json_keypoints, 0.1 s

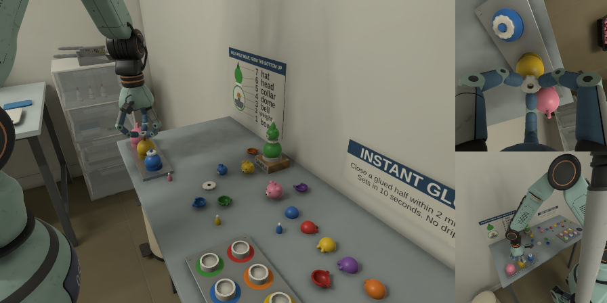R 273 319 875, 0 -1 -100, -57 82 0, 25, tips 0 -21 131, 17 10 131, -18 10 131. Base. Camera 145 -501 1239, 38 79 -47, 89 -45 -4
{"arm": {"points": [273.2, 319.7, 995.3, 285.6, 300.2, 875.4, 259.9, 337.3, 875.2], "thumb": [0.0, -21.5, 131.3], "index": [16.8, 10.2, 130.9], "middle": [-17.7, 10.4, 130.5]}, "base": [0.0, 0.0, 0.000]}

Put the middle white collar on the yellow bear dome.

{"arm": {"points": [273.3, 319.7, 991.0, 281.6, 306.2, 871.0, 264.2, 331.3, 870.9], "thumb": [0.0, -17.8, 129.4], "index": [12.4, 7.8, 128.4], "middle": [-13.5, 7.7, 128.2]}}
